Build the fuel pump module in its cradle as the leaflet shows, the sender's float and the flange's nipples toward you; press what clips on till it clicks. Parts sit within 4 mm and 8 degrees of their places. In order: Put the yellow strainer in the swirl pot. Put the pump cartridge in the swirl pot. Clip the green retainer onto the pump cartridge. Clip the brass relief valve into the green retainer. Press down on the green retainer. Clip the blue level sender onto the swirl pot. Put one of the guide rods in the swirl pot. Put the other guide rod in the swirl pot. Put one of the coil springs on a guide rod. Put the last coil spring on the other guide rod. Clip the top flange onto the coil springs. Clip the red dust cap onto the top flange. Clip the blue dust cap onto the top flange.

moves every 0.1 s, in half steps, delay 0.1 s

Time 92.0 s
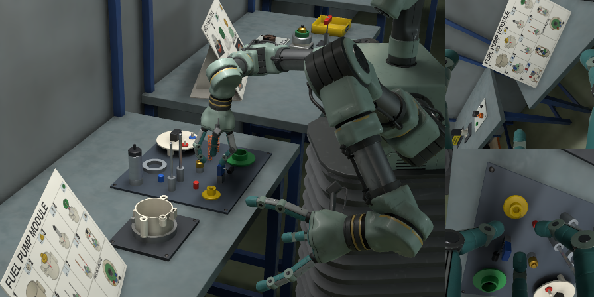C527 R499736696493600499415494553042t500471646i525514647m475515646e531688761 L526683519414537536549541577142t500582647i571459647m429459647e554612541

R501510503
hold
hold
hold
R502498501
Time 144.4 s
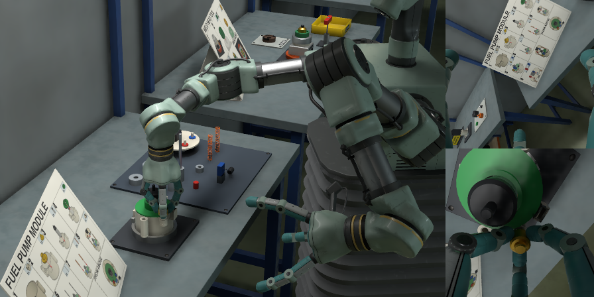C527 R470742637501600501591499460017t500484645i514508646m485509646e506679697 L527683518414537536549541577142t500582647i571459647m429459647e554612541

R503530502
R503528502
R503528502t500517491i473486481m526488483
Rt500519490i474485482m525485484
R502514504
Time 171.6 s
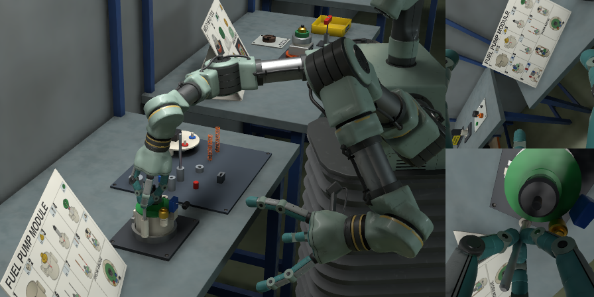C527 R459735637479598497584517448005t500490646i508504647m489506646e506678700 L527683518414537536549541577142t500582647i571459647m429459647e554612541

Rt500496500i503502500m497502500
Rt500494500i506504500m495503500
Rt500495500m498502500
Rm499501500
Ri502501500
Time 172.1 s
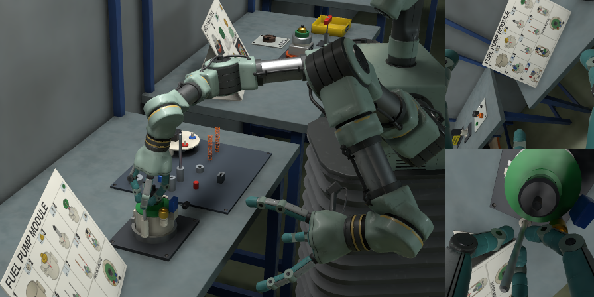C527 R459735637479598497584517448018t500483646i514508646m485509646e506678700 L527683518414537536549541577142t500582647i571459647m429459647e554612541

R502494501t500499500
R501478503
R501458503
R502434504
R504420505t500497500i503502500m497501500
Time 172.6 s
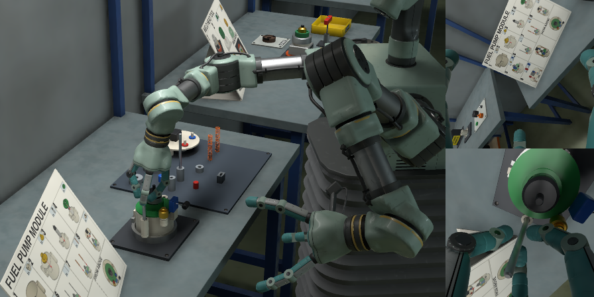C527 R459731637479598497584517448020t500482646i515509646m485509646e506676700 L526683518414537536549541577142t500582647i571459647m429459647e554612541

R506416512497500505500
R509426526492500512500
R516440557486502520500
R521452590483502525500
R525464612484504528500e527520645
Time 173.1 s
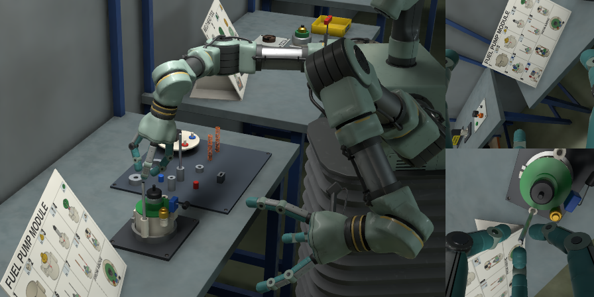C527 R460715642471595493582521447026t500479646i518511647m482510646e505667708 L527684518414537536549540577142t500582647i571459647m429459647e554612541

R528474621490504525500e535524636
R530484622498504518500e539512619
R528488621504504508500
R527494620508504503500
R527498623510506500500
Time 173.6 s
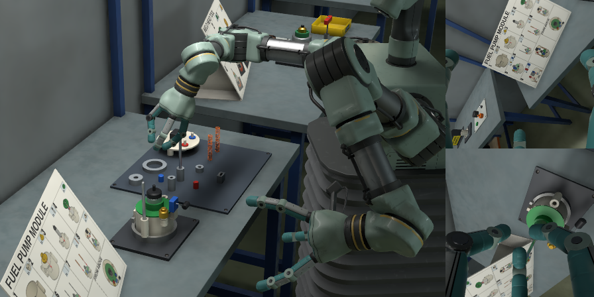C527 R466711669457590489577530444026t500479646i518511647m482510646e513670738 L527683519414537536549541577142t500582647i571459647m429459647e554612541

R527502623510506500500
R527506623511506498500
R527512623511506498500
R525518622509506497500
R526526615510506492500
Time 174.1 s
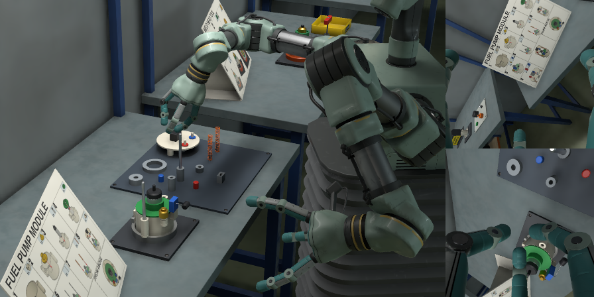C527 R472712696457590498574535443026t500479646i518511647m482510646e526668758 L527683519414537536549541577142t500582647i571459647m429459647e554612541

R524528606511506488500
R520528584509506487500
R513524562504504488500
R507516532
R503506514501500496500
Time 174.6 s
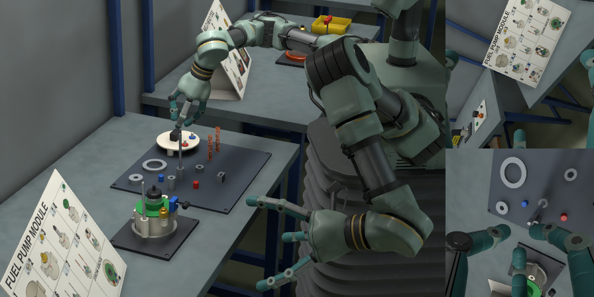C527 R476719716465593505575531442026t500479646i518511647m482510646e538669770 L527683519414537536549541577142t500582647i571459647m429459647e554612541

hold
R503498499
hold
hold
hold
hold
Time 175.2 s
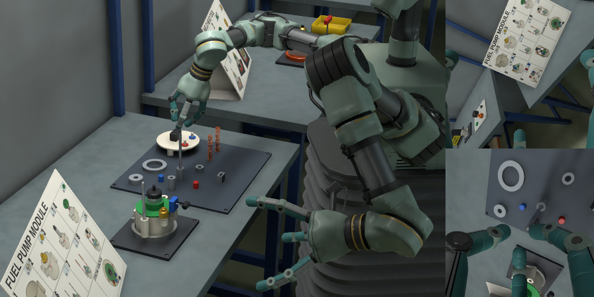C527 R476719717466594505575531442026t500479646i518511647m482510646e538670771 L527683519414537536549541577142t500582647i571459647m429459647e554612541

R501498498
hold
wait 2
R503516499
R503536499
R503560499
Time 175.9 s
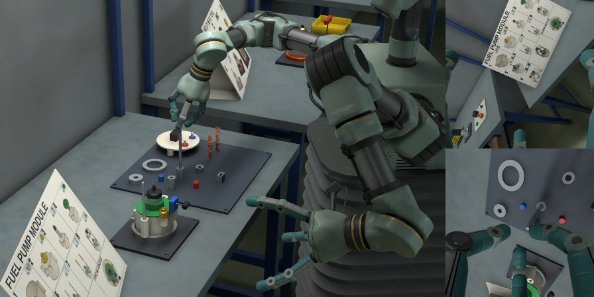C527 R476720717466594505575531442026t500479646i518511647m482510646e538670770 L527683519414537536549541577142t500582647i571459647m429459647e554612541

R502574501
R502578501
R502574501
R503558499
R504542501
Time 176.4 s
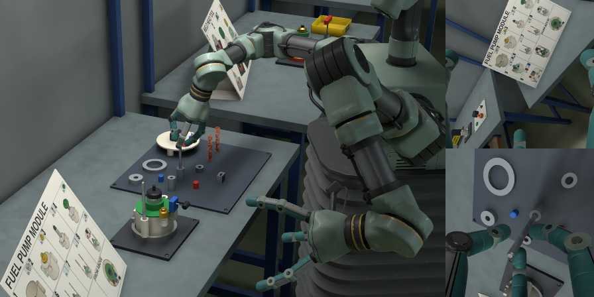C527 R476736717466594505575531442026t500479646i518511647m482510646e539678770 L526683519414537536549541577142t500582647i571459647m429459647e554612541

R504522501
hold
hold
Rt500504500i497498500m503499500
Ri496497500m504498500
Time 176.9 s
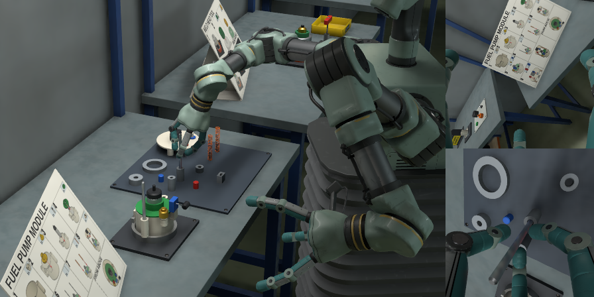C527 R477742717466594505575531442026t500479646i518511647m482510646e539681770 L527683519414537536549541577142t500582647i571459647m429459647e554612541

Rt500504500
Rt500504500i496497500m504498500
Rt500504500i496498500m504498500
Rt500504500i495498500
Rt500504500i495498500m504498500
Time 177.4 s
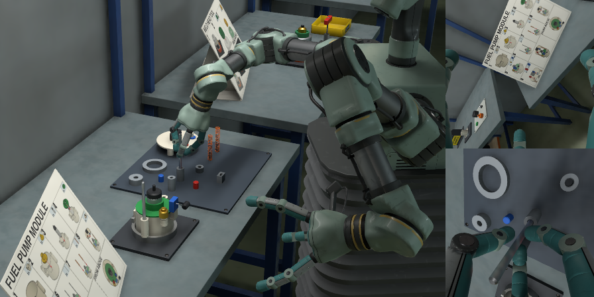C527 R477742717466594505575531442014t500485646i513507647m487508646e539681770 L527683519414537536549541577142t500582647i571459647m429459647e554612541

Rt500504500i495497500m504498500
Rt500504500i495497500m504498500
Rt500501500i499499499m501499500
Rt500506496i492495494m508495495
Rt500511493i485491489m515491490
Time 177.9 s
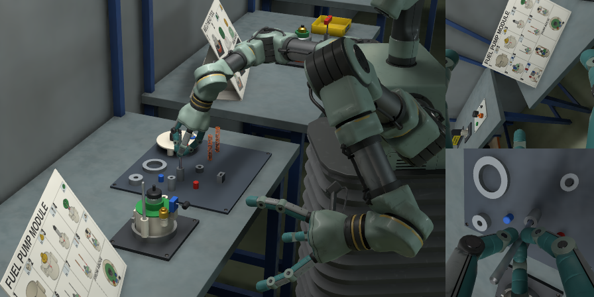C527 R477742717466594505575531442006t500489647i509505648m490506647e539681770 L527683519414537536549541577142t500582647i571459647m429459647e554612541

R500496500t500513492i483490488m517490488
R500486500
R501472498
R503454499t500513493i483492489m517490489
R503442499
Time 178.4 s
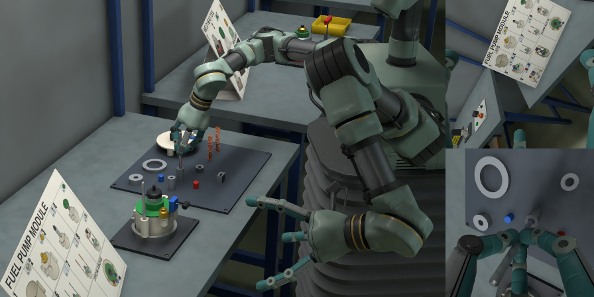C527 R476740717466594505575531442003t500491645i507503645m491505646e539680770 L526683519414537536549541577142t500582647i571459647m429459647e554612541

R502442501
R502452501t500514492i482491488m519489487
R502470501
hold
hold
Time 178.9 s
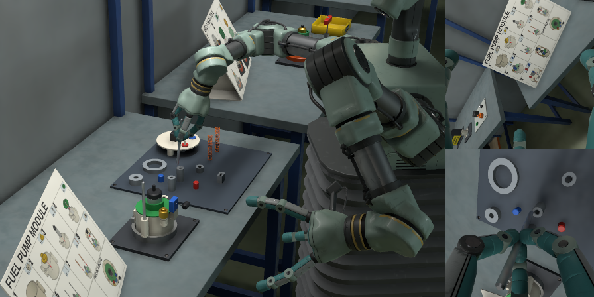C527 R476730717466594505575531442002t500491645i507504645m491505646e539675770 L527683519414537536549541577142t500582647i571459647m429459647e554612541

hold
R500484486501496503500
R498468467500492507500
R494452438500484510500
R493446415499480509500i481492488e453474458
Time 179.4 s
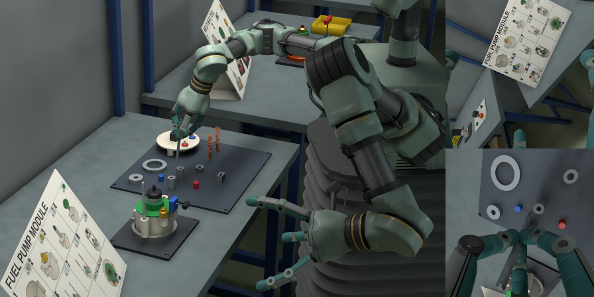C527 R476727714464593504576532444002t500491645i507503645m491505646e537674770 L527683519414537535549541577142t500582647i571459647m429459647e554612541

R488446397498476506500
R488450387498476503500
R486458383499476502500
R487464382500474500500
R485474381499474494500
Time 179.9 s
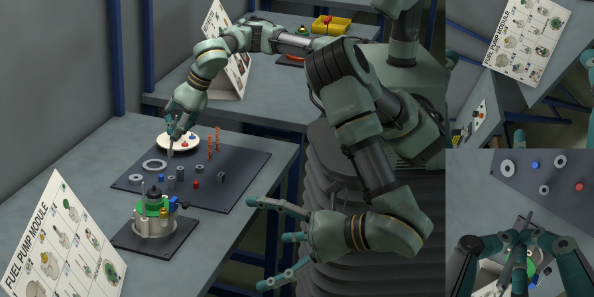C527 R473717692460592497583535457002t500491645i507504645m491505646e525669757 L526683519414537535549541577142t500582647i571459647m429459647e554612541

R485484381499474487500
R486502393499478480500
R488520412501480477500
R494534445502486482500i481493488m519488486
R496538473501490488500
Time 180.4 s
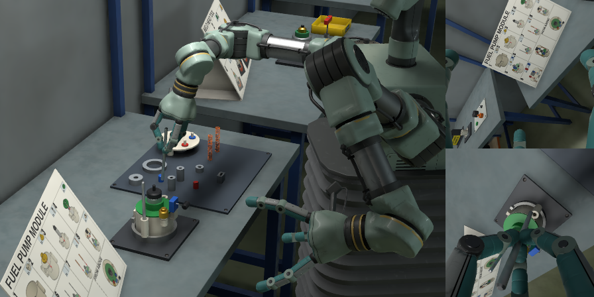C527 R469715667471595491593525473002t500491645i507504645m491505646e513667737 L526684518414537535549541577142t500582647i571459647m429459647e554612541

R502528494501496496500
hold
R503500502500500500500
hold
hold
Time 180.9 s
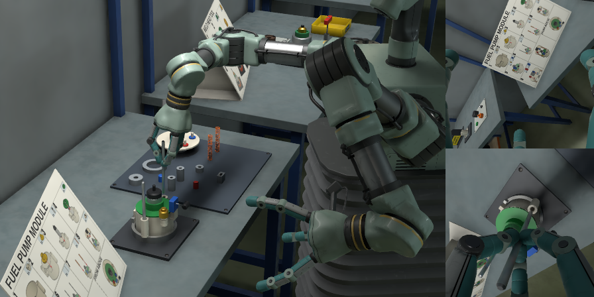C527 R469721663477597491595521478002t500491645i507504645m491505646e511670732 L527683519414537536549541577142t500582647i571459647m429459647e554612541

R501508503501500498500
R502518504503500499500
R502526504
R503522502
R503514502
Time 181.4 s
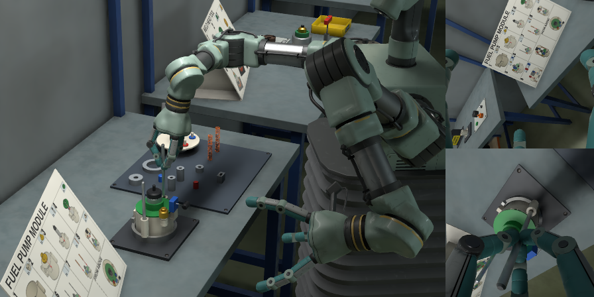C527 R469724663478597492595520478002t500491645i507504645m491505646e511671732 L527683518414537536549541577142t500582647i571459647m429459647e554612541

R502504501500500500500
Ri482493489
hold
hold
hold
hold
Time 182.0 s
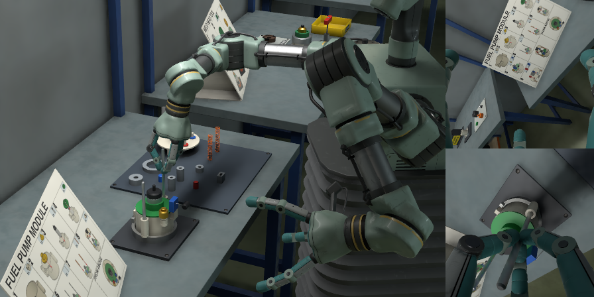C527 R469726663478597492595520478002t500491645i507504646m491505646e511672732 L527683518414537536549541577142t500582647i571459647m429459647e554612541

R502496504
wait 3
R503510502
R503526502
R503538502
R502540504
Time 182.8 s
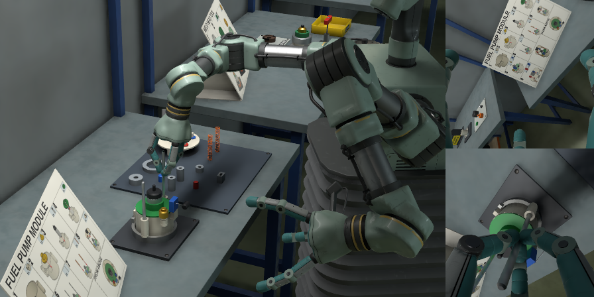C527 R469729663478597492595520478002t500491645i507504646m491505646e511674732 L527683518414537536549541577142t500582647i571459647m429459647e554612541

R501534503
R502526501t499513493i481494489m520488485
R503514502
R503504502
hold
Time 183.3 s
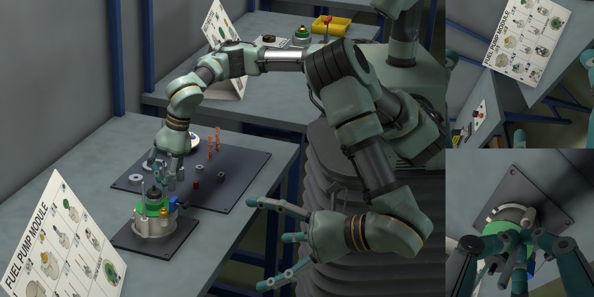C527 R469735663478597492595520478002t500491645i507504646m491505646e511678732 L527683518414537536549541577142t500582647i571459647m429459647e554612541

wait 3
Rt500507497i490497495m511494494
Rt500501500i499500500m501500500
Rt500499500i501501500m499501500
Rt500497500i502501500m498501500
Rt500496499i503502499m497501499
Rt500494500i506504500m496502500
Ri506503500m496502500
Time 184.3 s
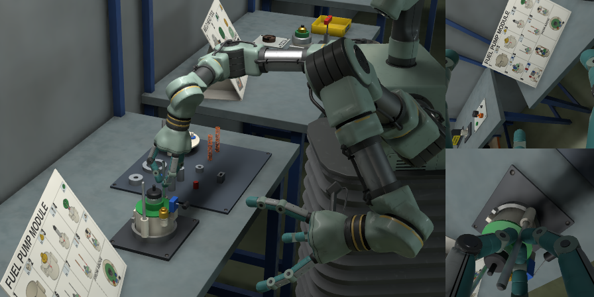C527 R469735663478597492595520478008t500488646i509506646m488507646e512678732 L527683518414537536549541577142t500582647i571459647m429459647e554612541

Rt500496501
Ri503501501
hold
R502488501
R502470501
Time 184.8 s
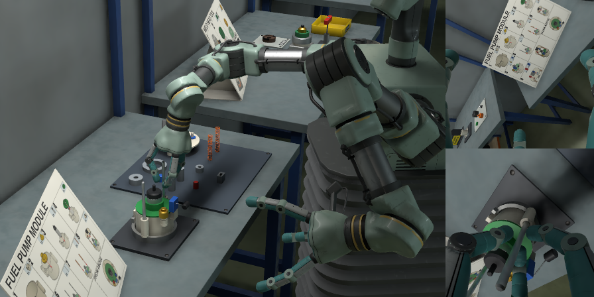C527 R469735663478597492595520478019t500483646i515509647m484509646e512678732 L527683518414537536549541577142t500582647i571459647m429459647e554612541

R502444501
R503420502
R503408509498504503500t500494500i504503500m496503500
R508408520494510513500
R517420543492518522500i504502500
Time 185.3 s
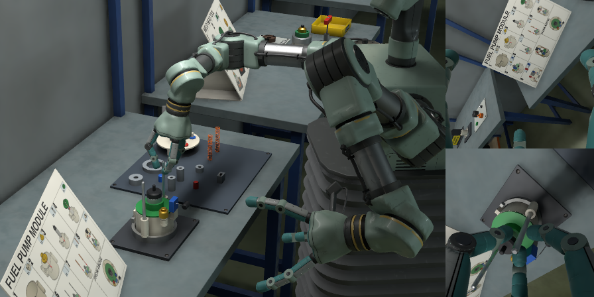C527 R469723663477597492595521477021t500481646i516509647m484509646e511671732 L526683518414537536549541577142t500582647i571459647m429459647e554612541

R528438573492524526500t500499500
R534460599493528524500
R538478614496530517500
R539494619497530508500
R539504619499530502500
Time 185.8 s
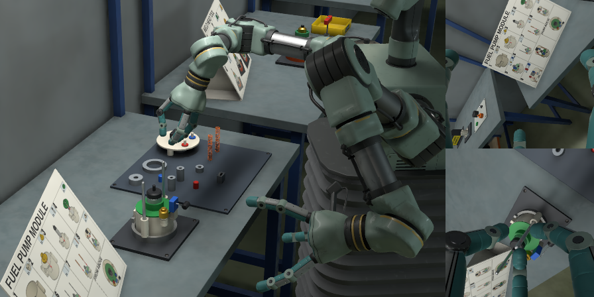C527 R474711679460591493585534460030t500477646i520511647m480511646e520666750 L527683519414537536549541577142t500582647i571459647m429459647e554612541

R539512619498532499500
R539518619499532497500
R540524618499532497500
R539530617501530498500
R538534614501530498500
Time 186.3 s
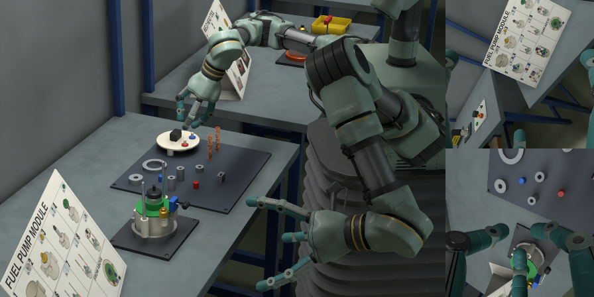C527 R483714706459591502573534440030t500477646i520511647m480512646e536668769 L527683519414537536549541577142t500582647i571459647m429459647e554612541

R538538614501530498500
R537544613500532500500
R536550610500532500500
R535556604500532500500
R534558596500530500500
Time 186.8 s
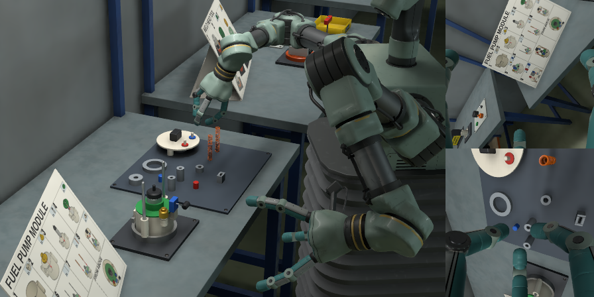C527 R491723732461591511556533424030t500477646i520511647m480512646e556671782 L527683519414537536549541577142t500582647i571459647m429459647e554612541

R529556581500526500500
R521548561499520502500
R513532538499512502500
R508516517
R504504505500502500500
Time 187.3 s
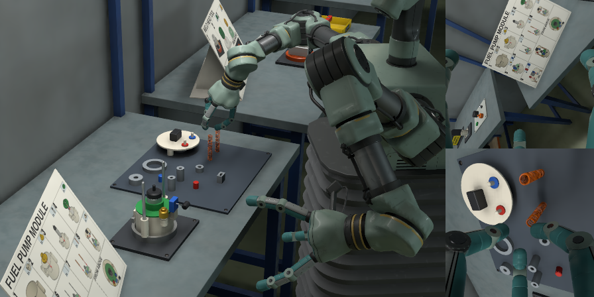C527 R497735749463591518541533415030t500477646i520511647m480512646e568673787 L527683519414537536549541577142t500582647i571459647m429459647e554612541

R503498499
hold
hold
R502518497
R502540497
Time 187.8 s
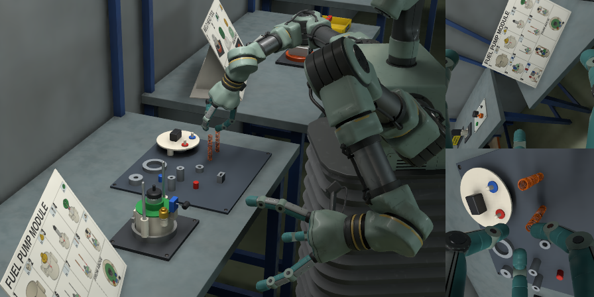C527 R497736749463591518541533415030t500477646i520511647m480512646e569673787 L526683519414537536549541577142t500582647i571459647m429459647e554612541

R502564497
R502572497
R501564498
R503548499
R503526499
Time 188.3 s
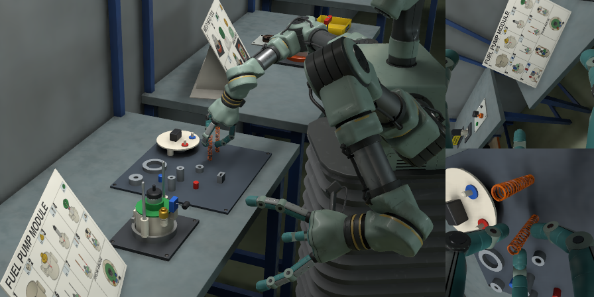C527 R497750749464591518541533415030t500477646i520511647m480512646e567677786 L526683519414537535549541577142t500582647i571459647m429459647e554612541

hold
hold
Rt500504500i496498499m503498500
Ri495497499
Rt500504500i495497500m504498500
Rt500504500i496498500m504498500
